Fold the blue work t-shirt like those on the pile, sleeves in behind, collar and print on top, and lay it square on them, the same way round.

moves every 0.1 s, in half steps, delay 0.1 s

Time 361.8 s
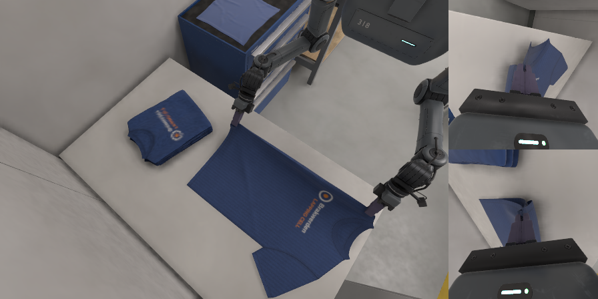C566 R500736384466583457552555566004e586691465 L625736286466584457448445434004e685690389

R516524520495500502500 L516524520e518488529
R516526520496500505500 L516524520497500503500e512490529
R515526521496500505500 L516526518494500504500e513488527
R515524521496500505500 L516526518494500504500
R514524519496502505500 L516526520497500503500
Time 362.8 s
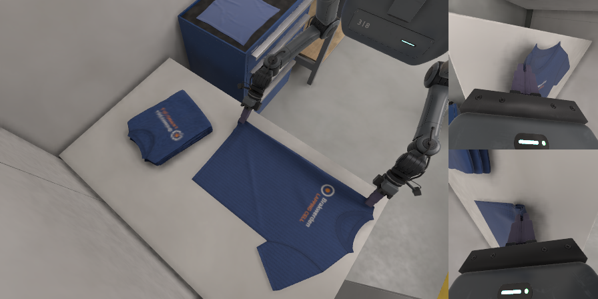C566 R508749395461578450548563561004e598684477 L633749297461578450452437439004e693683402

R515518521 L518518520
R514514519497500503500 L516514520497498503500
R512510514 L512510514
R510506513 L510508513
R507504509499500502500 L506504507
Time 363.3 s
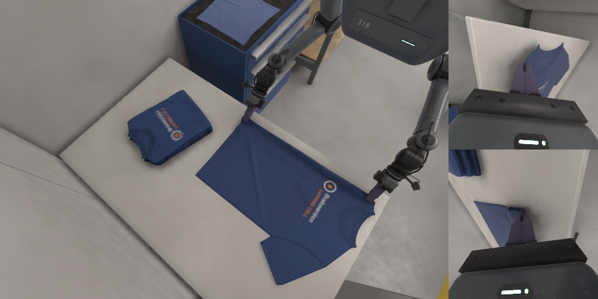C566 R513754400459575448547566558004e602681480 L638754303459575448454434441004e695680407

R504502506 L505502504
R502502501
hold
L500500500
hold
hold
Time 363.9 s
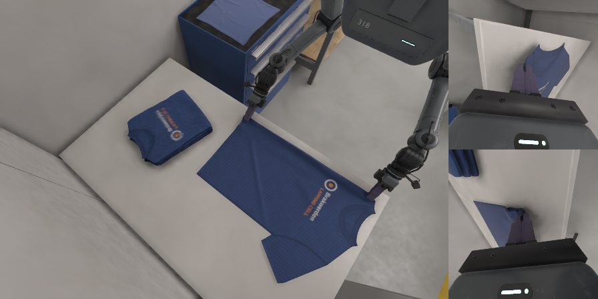C566 R514755401458574448546567558004e603680481 L639755304459575447454433441004e696679408

R500500500498500499517 L500500500499500502517
hold
hold
hold
R500500500
hold
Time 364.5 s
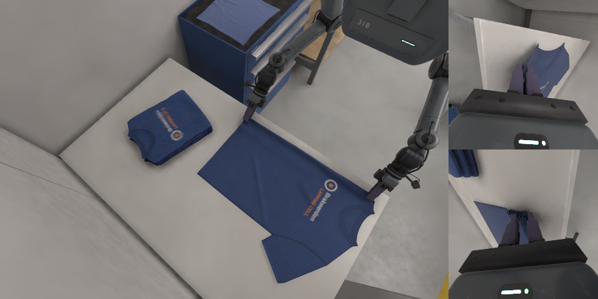C566 R514755401459574447546567558021e603680481 L639755304459574447454433441016e696679408

hold
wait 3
L500498500
R503494503 L503494503
R507488509 L507488509
R511482515 L512482514
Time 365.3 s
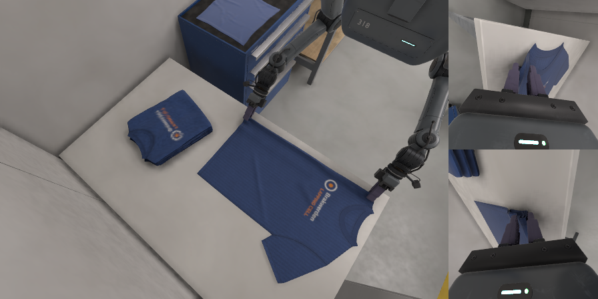C566 R514754402459574447546567558021e603680481 L639754304459574447454433442021e696679409

R513478516 L513478516
R515476517 L514476519e506484522
R514476519 L515476517
R513476516 L513476516
R512480514 L509480515
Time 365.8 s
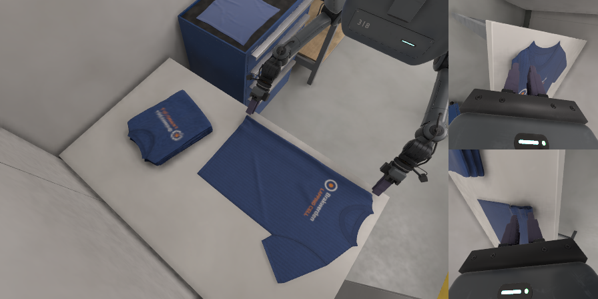C566 R518748407459574447546567558021e607675485 L643747309459574447454433442021e699675414

R506488507 L505488509
R501496503
hold
hold
R498496499502500501540 L499498497501500498539
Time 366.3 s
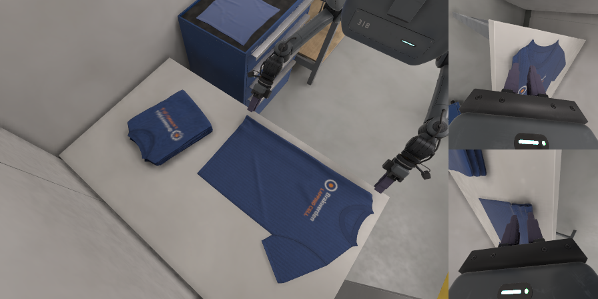C566 R519745408459574447546567558021e609673487 L644745310459574447454433442021e700672416

R496492494504500500500e501504492 L496492494502500496500
R494484489506500496500e494510489 L491484490504502495500
R492476484508500492500 L486478486509502493500
R488470478513500490500 L482472480512500492500
R482466471515500489500 L476468475515500491500
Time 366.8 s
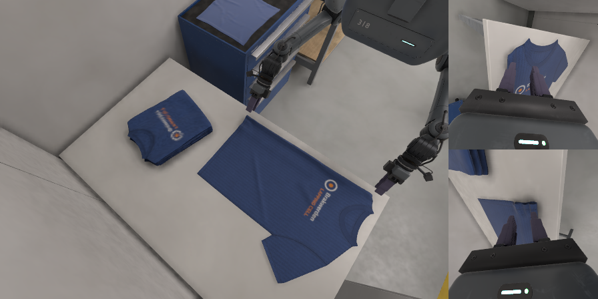C566 R518742406461577450548563560032e608675486 L642742309461578450451437439032e700674413

R477470462516500487500 L471470466517500485500e481544436
R472476458519500486500 L465474459518500484500e460554418
R463482454519500486500 L463482454517500485500
R461488453516500487500 L463488450516500487500
R461494449514500486500 L461494449515500489500
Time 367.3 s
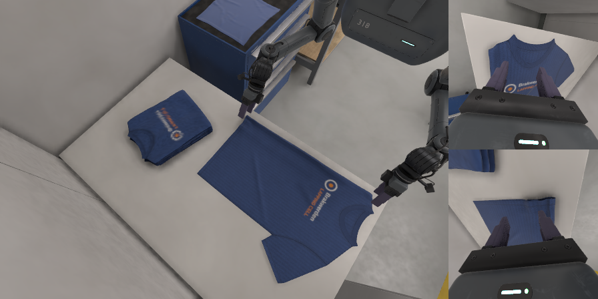C566 R510734395471589465555545570061e593687474 L633735298473589464444455430060e693686395

R460496446514500488500 L457496447515500489500
R459496444514498488500 L455496447515500489500
R458494445516500487500 L454496448515500489500
R460496444516500487500 L454496448516500487500
R460498446515500489500 L457496447516500487500
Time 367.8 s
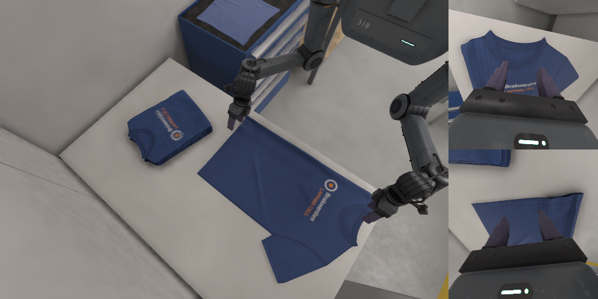C566 R499733382481595476559530575061e579694441 L623733285481595475441469425060e660694374

R460500451513500490500 L458500450513500490500
R460504451512500492500 L462504451510500491500
R462510451510500491500 L464510452511500489500
R462514451510500491500 L460514451510500491500
R463520450510500491500 L460520451510500491500
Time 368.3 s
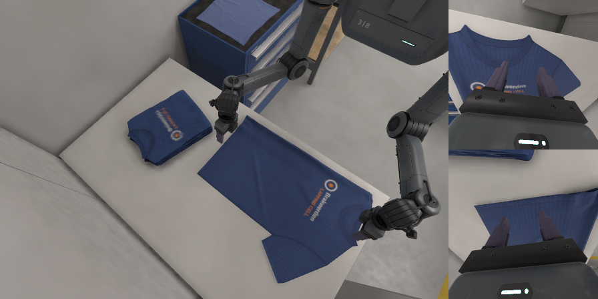C566 R489734368490599488561515578061e559691427 L612734271491599488438485423060e650691352

R464524452509500493500 L464524452509500493500
R468524458509500495500 L468524458509500495500
R471522466507500494500 L472522464509500495500
R477518473504500495500 L477520473506500496500
R483514478503500497500 L483514478503500497500
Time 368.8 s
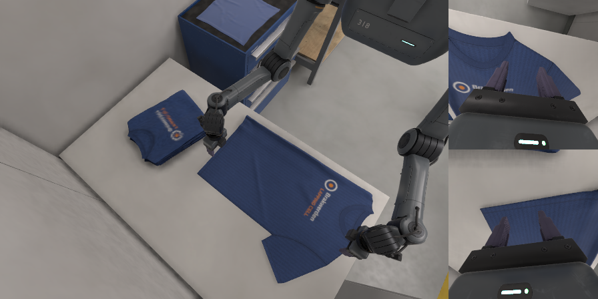C566 R478741355498600498562503579061e540684419 L601741258499600498438498422060e649683331

R490512487503500497500 L490510487503500497500
R494506493 L495506491
R497502497
hold
hold
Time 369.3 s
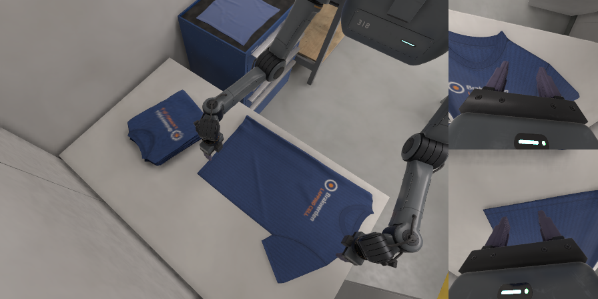C566 R476743352500600500562500579061e534680416 L599743255500600500438500422060e648679325

hold
hold
R501500503 L501500503 B501500500
R504500506 L504500506 B503500500
R508500508 L505500509 B505500500
R509500510 L507500509 B508500500
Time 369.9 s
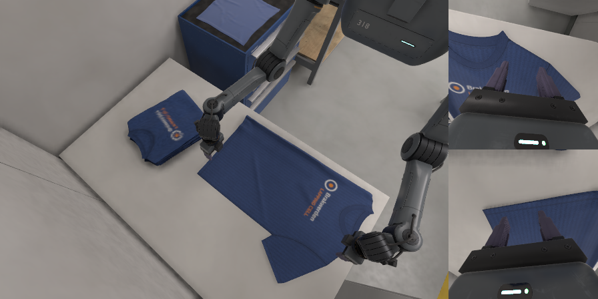C566 R476743352500600500562500579061e535680416 L599743255500600500438500422060e648679325

R512500514 L512500514 B510500500
R513500516 L513500516 B511500500
R516500520 L516500520 B512500500
R517500522 L519500523 B513500500
R519500523 L517500522 B514500501
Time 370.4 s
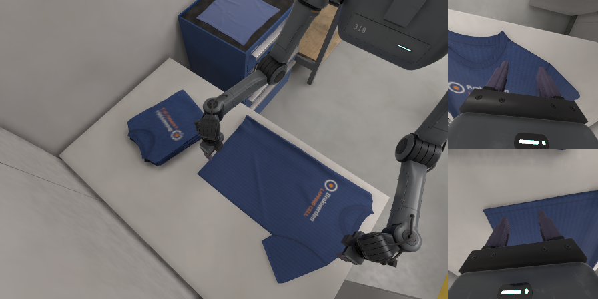C566 R476743352500600500562501579061e536684415 L599743255500600500438500422060e646683326

R519500523 L519500523 B515500501
R520502524 L520500524 B516500500
R520500526 L520502526 B516500500
R520500526 L518500525 B515500500
R519502523 L519500523 B515500500
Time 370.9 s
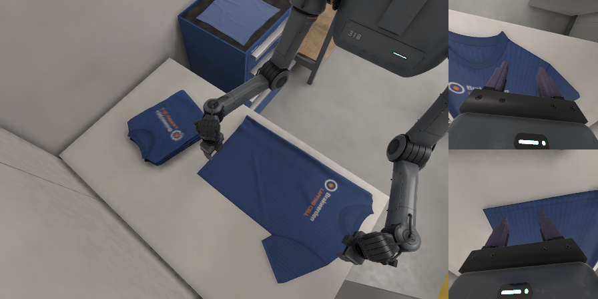C566 R476743352499600500562501579061e539688412 L600743255500600500438500422060e642687328

R517502522 L519500521 B514500500
R516500520 L513500521 B513500500
R515500517 L514502519 B511500501
R513500516 L513502516 B510500501
R512500514 L512500514 B508500500
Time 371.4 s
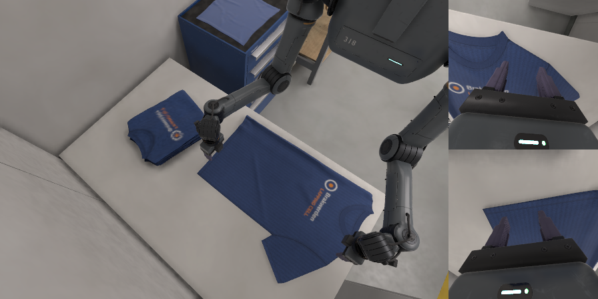C566 R476743352500600500562501579061e541690408 L600743255500600500438500421060e637689330

R509500510 L507500509 B506500500
R505500509 L506500507 B504500500
hold
hold
hold
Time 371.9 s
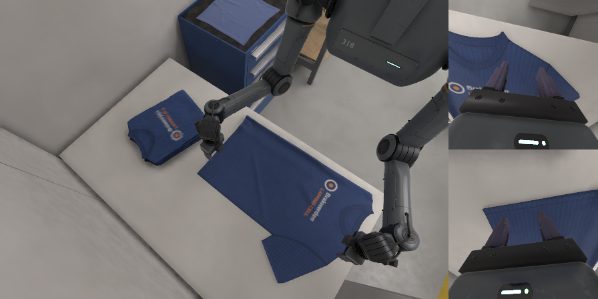C566 R477743352500600500562500579061e542691407 L600743255500600500438500421060e636690330

hold
R500502500
Re494490508 L500502500e510490496
Re490480513 Le521480491
Re487472516 Le526474489
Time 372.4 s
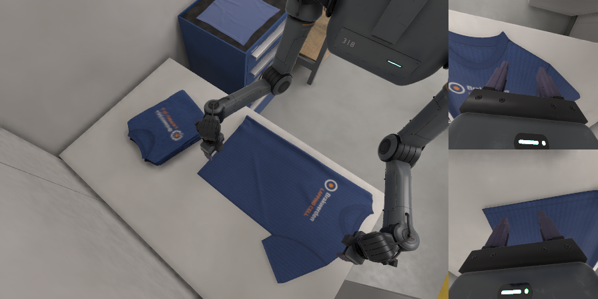C566 R476743352500600500562500579061e541690408 L600743255500600500438500422060e636689330

Re486470518 Le526470489
Re483466521 Le528466486
Re481462520 Le528460484
Re481458520 Le528458484
Re482458518 Le526458485
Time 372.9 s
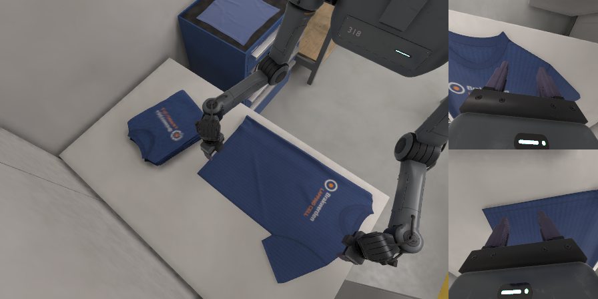C566 R477743352500600500562500579061e537681413 L600743255500600500438500422060e644680326

R500500500e483460515 L500500500e523458486
Re485462511 Le519462486
Re485466509 Le514466488
R500498500e489472506 L500498500e510472491
Re492480503 Le507480494
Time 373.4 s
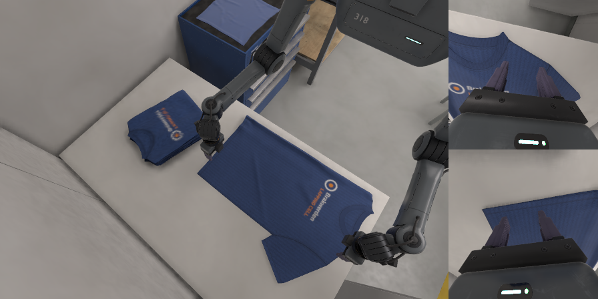C566 R477743352500600500562500579061e532670416 L600743255500600500438500421060e649669322

R500498500 L500498500
hold
hold
hold
R500506500 L501506498
R500514500 L501512498
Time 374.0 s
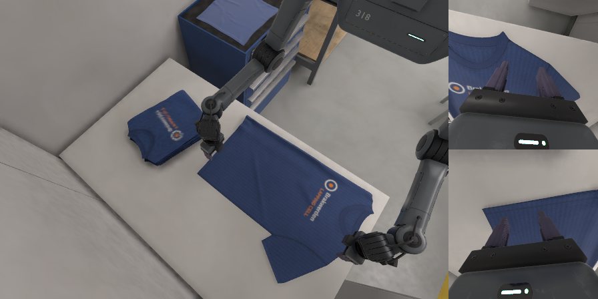C566 R477743352500600500562500579061e531668417 L600743255500600500438500421060e650667321

R499522497 L499522497
R500530496 L497530497
R499532497 L500532496
R499532497 L500532496
R499534497500502500500 L500534496
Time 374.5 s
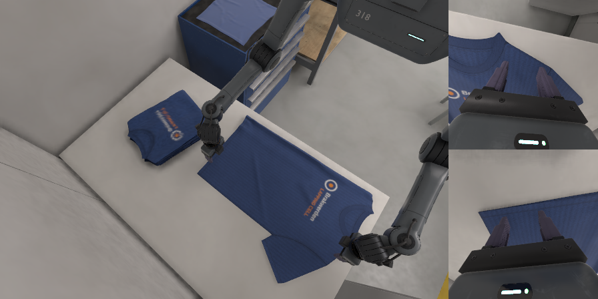C566 R476750351500600500562500579061e528667417 L600749254500600500438500421060e651666318

R499532497 L498532495
R501524498 L499524497
R501516498 L500516500
R500508500 L501508498
hold
